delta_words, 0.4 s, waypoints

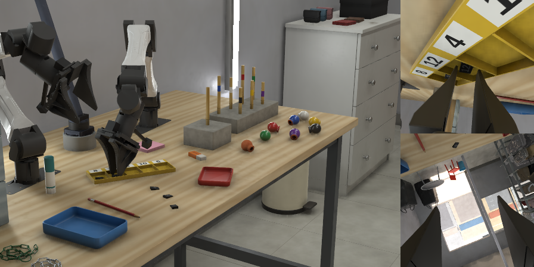R -282 425 1581, 81 53 -26, 42 -21 88, 75. L -222 618 1693, -37 82 -45, 77 0 -64, 25. Camera 635, 0 29 96, 100 0 0

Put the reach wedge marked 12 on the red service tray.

R down 1 tipaway 0 L right 0 cw 1 close 13
